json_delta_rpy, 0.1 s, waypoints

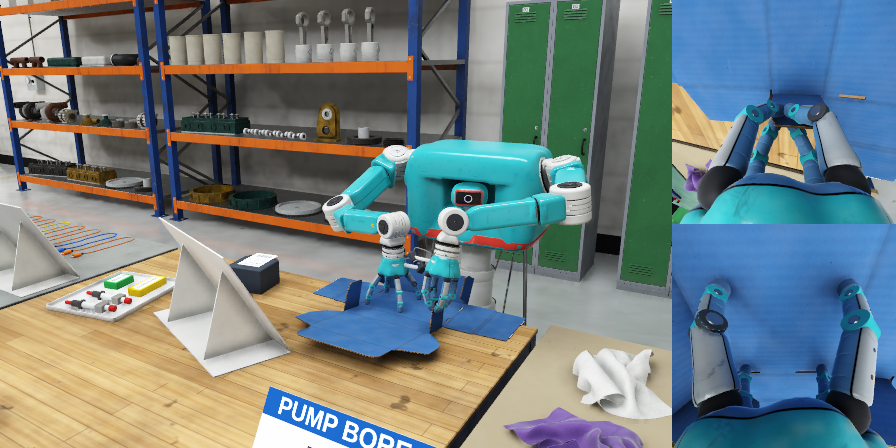R 467 -62 812, 0 0 -100, 69 -72 0, 126, tips 0 -73 123, 73 0 123, 0 73 123, -74 0 123. L 583 119 871, 26 -7 -96, -71 -69 -14, 3, tips 0 8 122, 7 0 123, 0 -8 123, -8 0 122. Base. Camera 1825 674 1454, -80 -54 -26, -56 83 -2

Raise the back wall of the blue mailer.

{"right": {"position": {"x": 0.0, "y": -1.2, "z": -10.0}, "rotation": {"roll": 0.8, "pitch": 0.1, "yaw": 0.0}, "grip": 0.94, "thumb": {"thumb_x": 0.0, "thumb_y": 1.9, "thumb_z": 1.0}, "index": {"index_x": 0.4, "index_y": 0.0, "index_z": 0.4}, "middle": {"middle_x": 0.0, "middle_y": -7.0, "middle_z": 3.0}, "ring": {"ring_x": 4.5, "ring_y": 0.0, "ring_z": 2.0}}, "left": {"position": {"x": -40.1, "y": 0.0, "z": 9.6}, "rotation": {"roll": -0.1, "pitch": 0.3, "yaw": -0.1}, "grip": 0.00, "thumb": {"thumb_x": 0.0, "thumb_y": -13.1, "thumb_z": -8.2}, "index": {"index_x": -22.9, "index_y": 0.0, "index_z": -15.4}, "middle": {"middle_x": 0.0, "middle_y": 22.8, "middle_z": -15.4}, "ring": {"ring_x": 20.6, "ring_y": 0.0, "ring_z": -14.0}}, "base": {"forward": 0.1, "left": 0.0, "turn_left": -0.1}}
